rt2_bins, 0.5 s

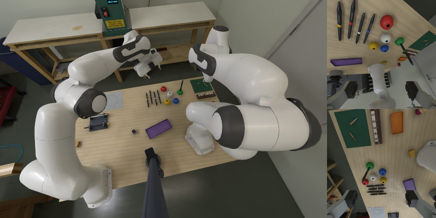R 326 -482 1101, 1 1 -100, -95 31 -1, 80. L 528 -225 1031, -46 -32 -83, 29 -94 20, 80. Camera -101 -26 1695, 44 -19 -88, -40 -92 0

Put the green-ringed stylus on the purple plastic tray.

0 128 128 128 128 128 128 0 108 81 105 125 172 185 112
